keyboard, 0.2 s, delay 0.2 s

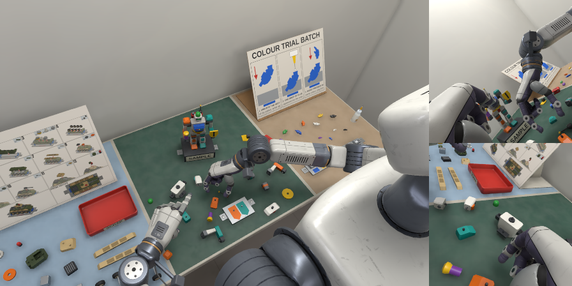R 54 897 486, -8 94 -34, -97 0 24, 30, tips 15 16 124, 15 78 125, 6 44 74, -10 40 66, -21 39 60. L -52 811 363, 29 71 64, -30 71 -64, 72, tips 15 12 123, 15 -106 124, 6 -44 74, -10 -40 66, -21 -39 60. Base. Camera 960, 4 79 61, 100 -5 0

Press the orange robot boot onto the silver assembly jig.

R> a1 f2 s4 i7 l2 x1
